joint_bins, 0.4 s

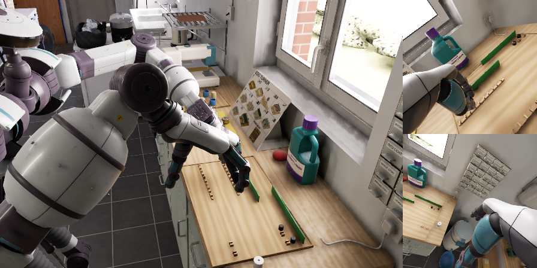R joints 97 72 -46 112 78 -94 34, 621 -424 478, 0 0 -100, 100 0 0, 119, tips 21 -14 152, 30 130 154, 6 130 155. L joints 111 48 -113 106 49 -53 73, 754 178 92, 1 0 -100, -100 8 -1, 7, tips 22 -46 153, 30 -72 154, 6 -73 154. Torso joints 522. Base. Camera 587 -962 922, 4 85 -52, 100 -4 1

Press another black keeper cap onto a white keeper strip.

127 128 128 128 128 129 128 255 128 128 128 128 128 128 128 128 128 132 156 127 131 131 125 125 0 128 128 128 128 128 128 128 128 128 128 128 128 128
